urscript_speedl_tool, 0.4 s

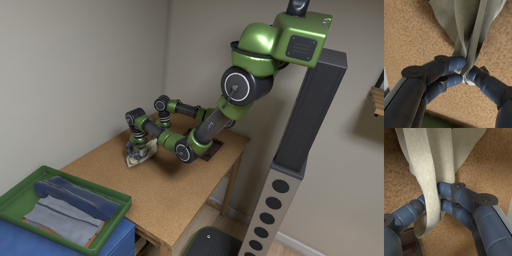R -106 853 1233, -37 91 20, -79 -42 44, 0, tips 0 -23 143, 12 -6 143, -12 -7 143. L -213 853 1064, -37 91 21, 79 42 -44, 0, tips 0 26 143, 12 11 141, -12 12 140. Base. Camera 939, 7 52 85, 99 -13 0

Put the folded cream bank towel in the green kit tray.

speedl(in_tool([0.004, -0.094, 0.027, 0.23, 0.00, -0.01]), a=5) # right
rq_move(255) # right
set_thumb([0.000, 0.000, 0.000]) # right
set_index([0.000, 0.000, 0.000]) # right
set_middle([0.000, 0.000, 0.000]) # right
speedl(in_tool([-0.003, 0.094, 0.027, -0.23, 0.00, 0.00]), a=5) # left
rq_move(255) # left
set_thumb([0.000, 0.000, 0.000]) # left
set_index([0.000, 0.000, 0.000]) # left
set_middle([0.000, 0.000, 0.000]) # left
set_base([0.000, 0.000, 0.000])
